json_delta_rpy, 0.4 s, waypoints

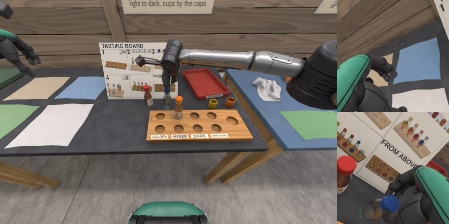R 603 5 127, 0 1 -100, 100 0 0, 22, tips 15 27 124, 24 63 125, 7 64 125, -10 41 59, -21 40 53. L 522 456 277, 17 7 -98, -89 -42 -18, 56, tips 15 -11 124, 24 -82 125, 6 -82 125, -10 -41 66, -21 -39 60. Base. Head 0 38. Camera 153 0 448, 68 0 -73, 0 -100 0

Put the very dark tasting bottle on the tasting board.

{"right": {"position": {"x": -0.1, "y": -11.8, "z": 35.6}, "rotation": {"roll": 0.0, "pitch": -0.1, "yaw": 0.0}, "grip": 0.07, "thumb": {"thumb_x": 3.0, "thumb_y": 28.7, "thumb_z": -10.6}, "index": {"index_x": -2.9, "index_y": -15.5, "index_z": -5.2}, "middle": {"middle_x": -1.0, "middle_y": -15.9, "middle_z": -7.0}, "ring": {"ring_x": -1.0, "ring_y": 1.5, "ring_z": -2.0}, "little": {"little_x": 0.1, "little_y": 0.7, "little_z": -1.0}}, "left": {"position": {"x": -0.2, "y": 0.0, "z": 0.2}, "thumb": {"thumb_x": -0.1, "thumb_y": -0.3, "thumb_z": 0.0}, "index": {"index_x": 0.0, "index_y": -0.2, "index_z": 0.0}, "middle": {"middle_x": 0.0, "middle_y": -0.1, "middle_z": -0.1}, "ring": {"ring_x": -0.1, "ring_y": -0.1, "ring_z": -0.1}, "little": {"little_x": 0.4, "little_y": -0.2, "little_z": 0.4}}, "base": {"forward": 0.0, "left": 0.2, "turn_left": 0.0}}
